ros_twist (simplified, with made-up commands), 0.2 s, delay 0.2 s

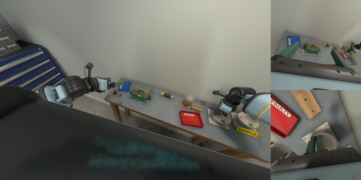R 526 -426 63, -1 0 -100, 88 -47 -1, 8. L 419 246 281, 80 -39 -44, -30 -91 27, 110. Base. Camera 83 23 641, 63 19 -75, 29 -96 0

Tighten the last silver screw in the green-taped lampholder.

right_twist: {linear: {x: 0.004, y: -0.008, z: 0.000}, angular: {x: -0.01, y: -0.01, z: -2.10}}
right_gripper: {position: 0.000}
left_twist: {linear: {x: 0.000, y: 0.000, z: 0.000}, angular: {x: 0.00, y: 0.00, z: 0.00}}
left_gripper: {position: 0.110}
cmd_vel: {linear: {x: 0.000, y: 0.000}, angular: {z: 0.00}}
